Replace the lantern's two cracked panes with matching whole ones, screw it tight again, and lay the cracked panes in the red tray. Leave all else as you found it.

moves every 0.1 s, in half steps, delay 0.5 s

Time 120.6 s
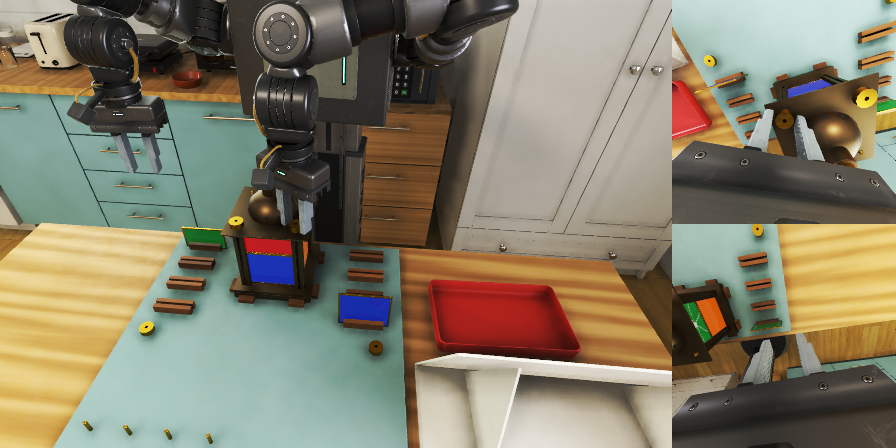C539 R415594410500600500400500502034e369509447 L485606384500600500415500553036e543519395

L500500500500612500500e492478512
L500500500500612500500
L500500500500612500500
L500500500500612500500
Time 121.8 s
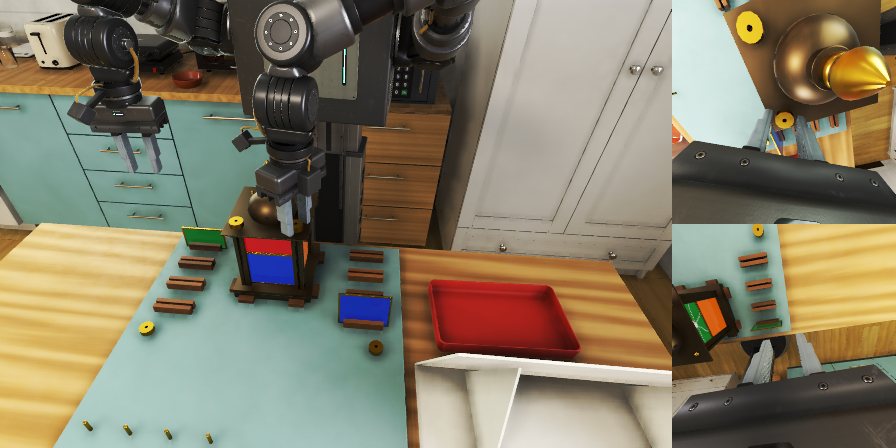C539 R415594410500600500400500502034e369509447 L485607384500600500575500566032e539508401

L500500500500614500500e501502499
L500500500500614500500
L500500500501612501500e503500500
L500498500500614500500e501498501
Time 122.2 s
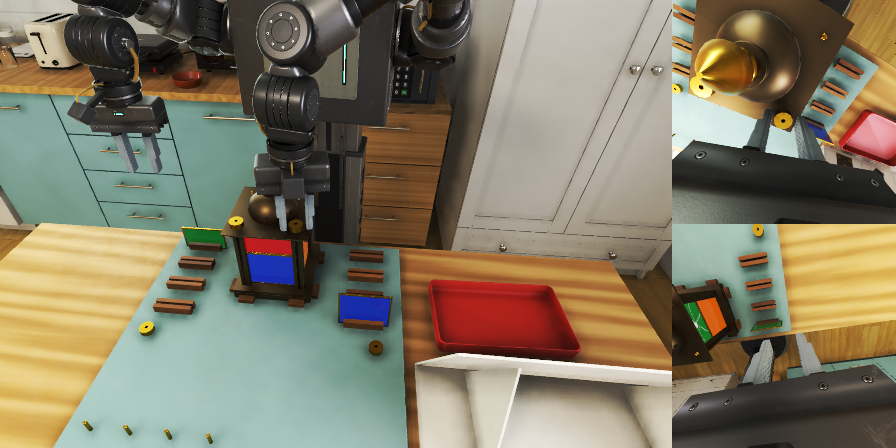C539 R415594410500600500400500502034e369509447 L485606384500600500598500480032e537505404

L500500500499614501500e504502498
L500500500499614501500e501500499
L501500501500614500500e501502499
L501500501500614500500
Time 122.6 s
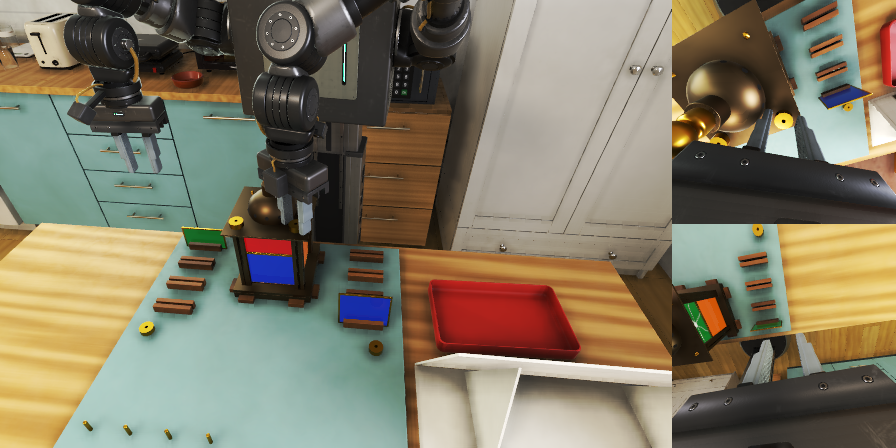C539 R415594410500600500400500502034e369509447 L485607384500600500560500420032e537504404

L500500500500614500500e501502499
L500498500500614500500
L500500500500612500500
L500500500500614500500
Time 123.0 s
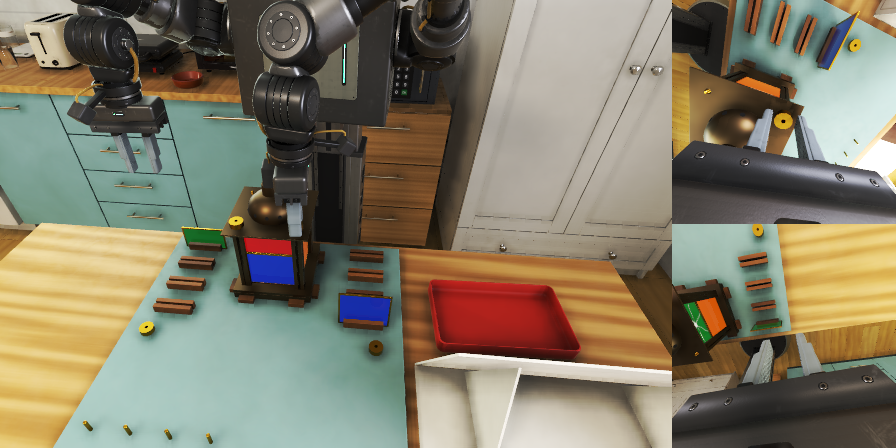C539 R415594410500600500400500502034e369509447 L485606384500600500483500401032e537504404

L500500503500606500500
L500498503500568500500
L500500500500526500500
hold
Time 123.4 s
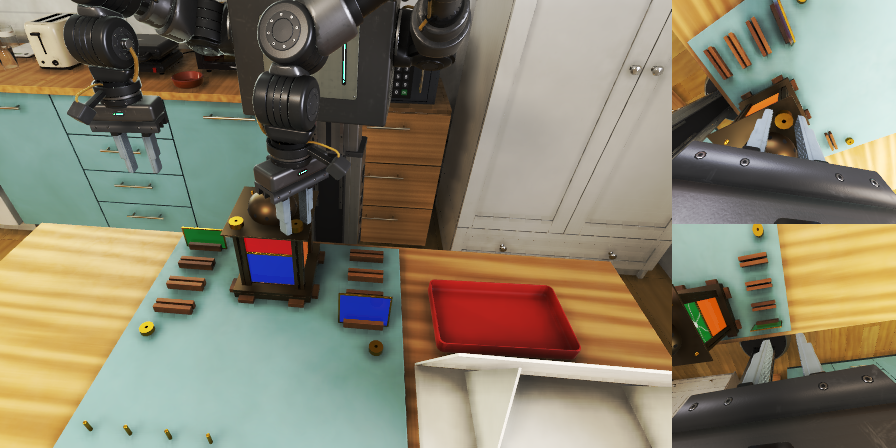C539 R415594410500600500400500502034e369509447 L485606384500600500416500446032e536503405

L501500499500500500483
hold
hold
hold
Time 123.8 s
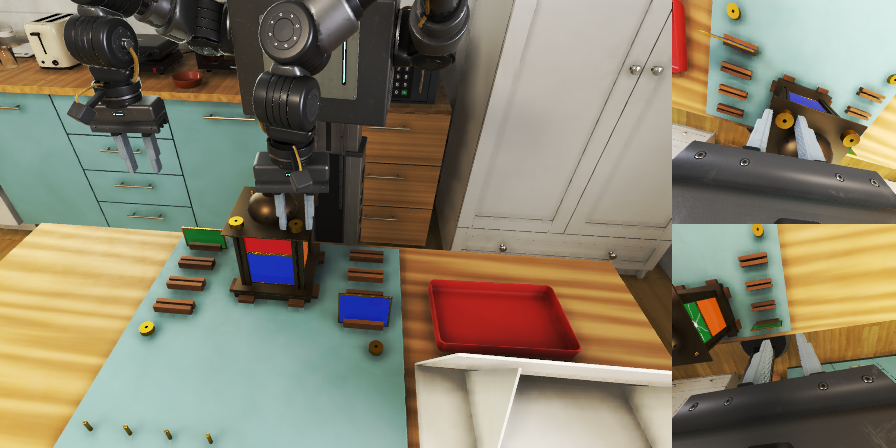C539 R415594410500600500400500502034e369509447 L485606385500600500400500503032e535501407

L501500501
hold
hold
L501500501500500500490
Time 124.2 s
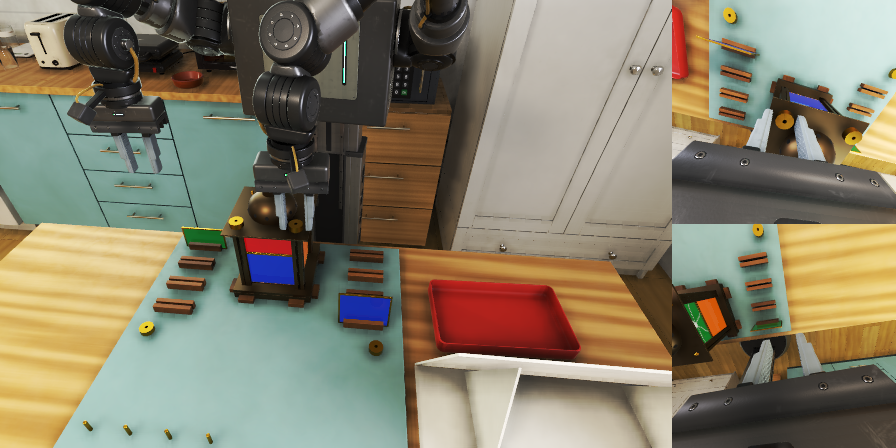C539 R415594410500600500400500502034e369509447 L485606384500600500400500504024e535501407

hold
hold
hold
hold
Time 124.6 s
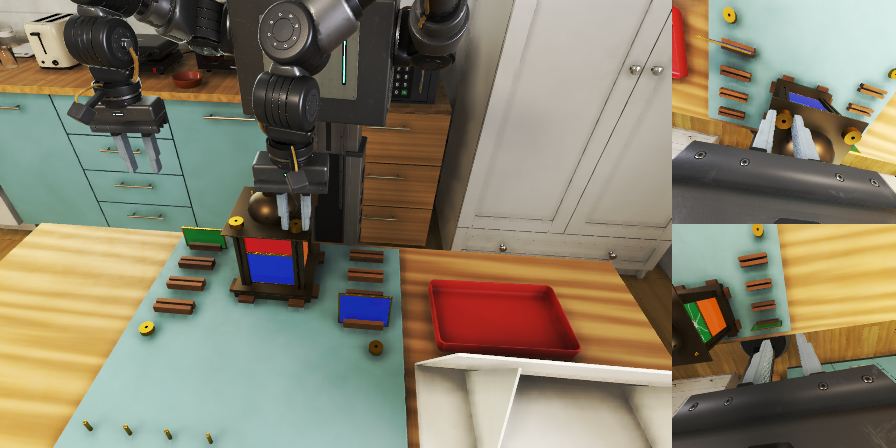C539 R415594410500600500400500502034e369509447 L485606384500600500400500504023e534501407

L501500501500454500500
L501500501501410499500
L503500500500390500500
L503500500500386500500
L503500500500386500500
L503500500500386500500
L503500500500386500500
L503500500500386500500
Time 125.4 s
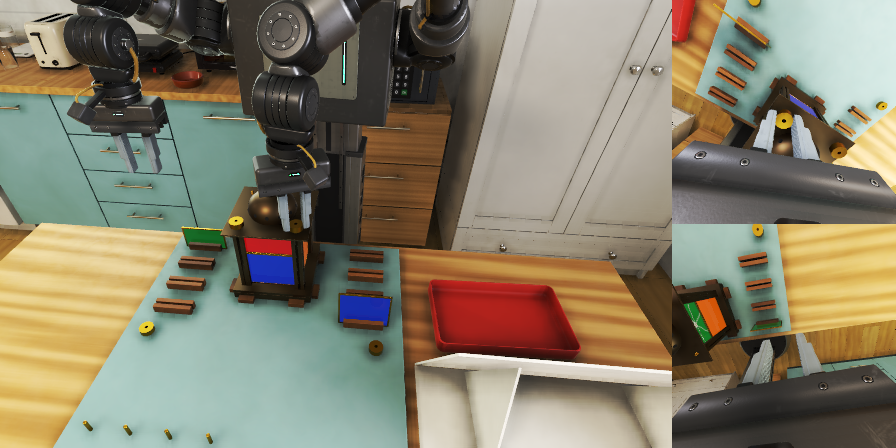C539 R415594410500600500400500502034e369509447 L485606385500600500416500446022e536504405

L503500500500386500500
L503500500500388500500e507518490
L503500500500386500500
L503500500500388500500
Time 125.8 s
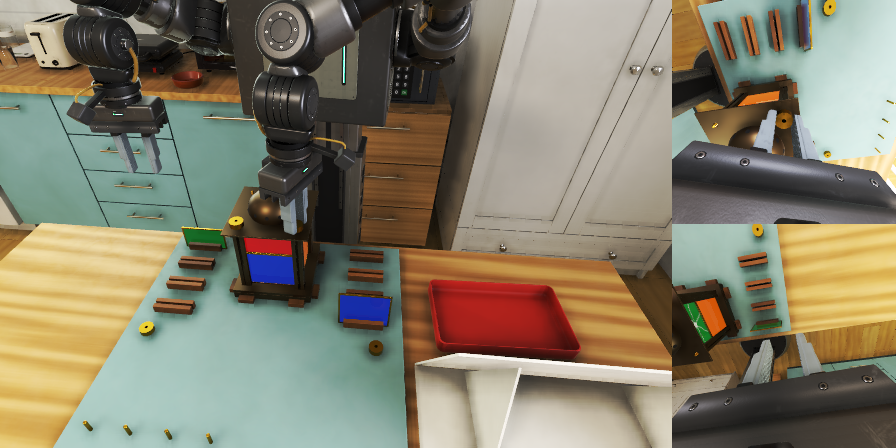C539 R415594410500600500400500502034e369509447 L485606385500600500473500404022e539509401

L503500500500386500500
L503500500500386500500
L503500500500388500500e503516491
L503500500500386500500
